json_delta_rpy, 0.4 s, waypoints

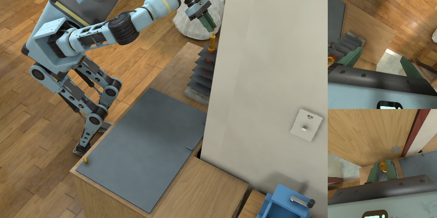R 682 -60 1141, 69 -22 -68, -30 -95 0, 19. L 566 162 1130, 0 0 -100, 0 100 0, 110. Base. Camera 854 -1401 2143, -17 64 -75, 96 29 2

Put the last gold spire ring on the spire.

{"right": {"position": {"x": 9.1, "y": -3.5, "z": -11.3}, "rotation": {"roll": -0.1, "pitch": -0.1, "yaw": 0.2}, "grip": 0.09}, "left": {"position": {"x": 0.2, "y": -0.2, "z": -0.1}}}
